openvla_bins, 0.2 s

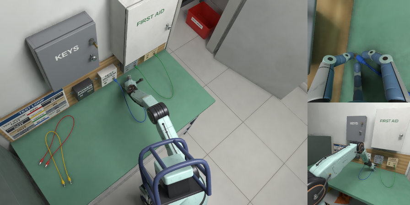R -190 -163 1928, -23 -41 88, 1 91 42, 25, tips 0 -22 146, 19 6 145, -19 6 145. Base. Camera 1677, 13 -44 -89

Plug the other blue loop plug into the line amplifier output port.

127 131 136 128 128 128 50 128 130 128 127 127 128 129 127 128 128 128 128
